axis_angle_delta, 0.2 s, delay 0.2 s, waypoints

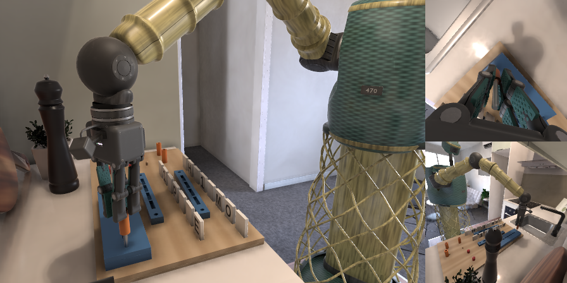R 979 -215 126, 1 1 -100, 4 -100 -1, 13. Base. Camera 1230 186 381, -74 -60 -30, -63 78 0

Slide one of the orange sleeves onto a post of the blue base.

position: 0.0 0.0 -2.8; rotation: 0.52 -0.85 -0.01 0.3; gripper: 0.0
base: 0.0 0.0 0.0
